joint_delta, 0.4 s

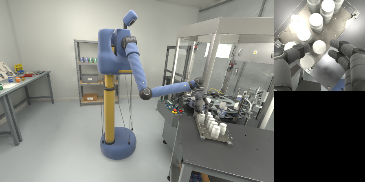R joints 7 40 4 95 59 -108 107, 635 -797 135, 6 -41 -91, -99 -13 -1, 50, tips 0 -37 177, 15 35 178, -15 35 178. Torso joints 927. Base. Camera -188 -1588 614, 25 91 -32, 97 -24 6

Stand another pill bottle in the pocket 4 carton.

R503479503479503530487492t500504500i500495500m500495500 B500500500
